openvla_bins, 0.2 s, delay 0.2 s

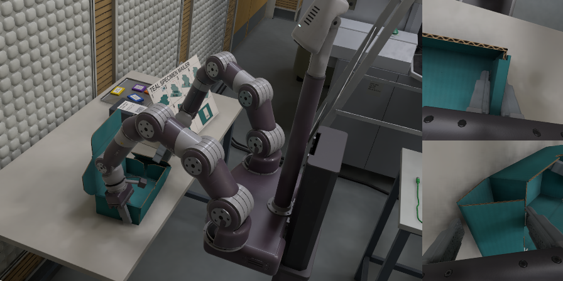R -195 78 1770, -48 87 -10, -12 -18 -98, 94. L -277 258 1555, 20 86 47, -28 51 -81, 14. Base. Camera 1125, 11 -83 -55

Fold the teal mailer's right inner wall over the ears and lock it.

127 128 120 128 128 128 255 128 128 128 128 128 128 35 128 128 128
